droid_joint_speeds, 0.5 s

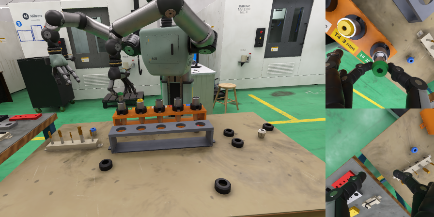R joints 150 58 -146 103 -82 27 39, 478 -439 268, 1 1 -100, 12 99 1, 54, tips 0 -37 144, 23 102 129, 0 35 146, -23 101 131. L joints 118 -10 -104 96 -68 26 -5, 396 -140 200, 0 0 -100, 92 -38 0, 23, tips 0 22 144, 23 -78 145, 0 -19 146, -23 -77 145. Torso joints 676. Base. Camera 1100 418 450, -85 -39 -36, -40 92 -5

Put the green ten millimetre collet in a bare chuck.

[0.00, 0.00, 0.00, 0.00, 0.00, 0.00, 0.00, 0.57, 0.000, 0.000, 0.000, 0.000, 0.000, 0.000, 0.000, 0.000, 0.000, 0.000, 0.000, 0.000, -0.09, -0.02, -0.06, 0.01, 0.05, -0.11, 0.03, 0.93, 0.000, 0.000, 0.000, 0.000, 0.000, 0.000, 0.000, 0.000, 0.000, 0.000, 0.000, 0.000, 0.000, 0.000, 0.000, 0.000]
